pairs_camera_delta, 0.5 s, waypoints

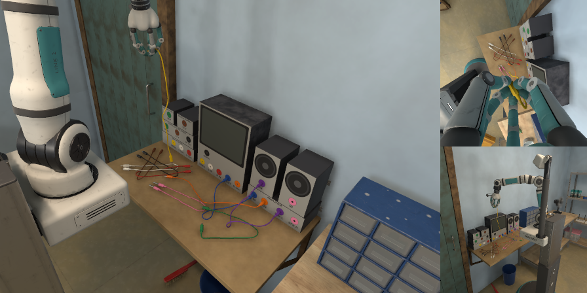R -254 -339 1015, -2 71 70, 93 27 -25, 17, tips 0 -21 146, 11 -3 146, 10 11 145, -9 11 145, -11 -3 146. Base. Camera 853, 7 -83 -55

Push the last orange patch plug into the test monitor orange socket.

position x=+1 y=+1 z=-1 rotation rx=-0.1 ry=-0.1 rz=+0.2 grip=-14 thumb thumb_x=+1 thumb_y=+21 thumb_z=-13 index index_x=-33 index_y=-2 index_z=-24 middle middle_x=-20 middle_y=-14 middle_z=-16 ring ring_x=+19 ring_y=-10 ring_z=-12 little little_x=+31 little_y=-2 little_z=-23 | base forward=+0 left=+0 turn_left=+0.0
